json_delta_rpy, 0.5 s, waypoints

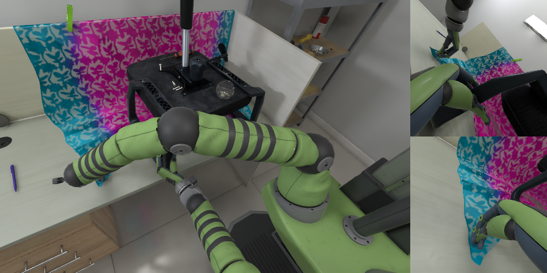R 659 -633 14, 0 1 -100, -26 -96 -1, 0, tips 14 49 144, 23 43 141, 5 35 135. L 371 -566 138, -44 -90 0, -90 44 1, 21, tips 15 -14 148, 23 -55 144, 6 -45 143. Camera 537 -123 785, -39 -52 -76, -87 49 11

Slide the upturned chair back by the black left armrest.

{"right": {"position": {"x": 7.7, "y": 12.5, "z": -10.7}, "rotation": {"roll": 1.2, "pitch": -0.6, "yaw": 0.5}, "grip": 0.19, "thumb": {"thumb_x": 9.5, "thumb_y": -51.8, "thumb_z": -4.7}, "index": {"index_x": 0.2, "index_y": 6.7, "index_z": 2.6}, "middle": {"middle_x": 0.9, "middle_y": 13.5, "middle_z": 8.2}}, "left": {"position": {"x": 2.1, "y": -2.6, "z": 0.2}, "rotation": {"roll": -0.2, "pitch": -0.1, "yaw": -0.6}, "grip": 0.05, "thumb": {"thumb_x": 1.7, "thumb_y": -28.3, "thumb_z": -0.9}, "index": {"index_x": -2.3, "index_y": 16.5, "index_z": -5.9}, "middle": {"middle_x": -0.1, "middle_y": 2.7, "middle_z": -1.2}}}
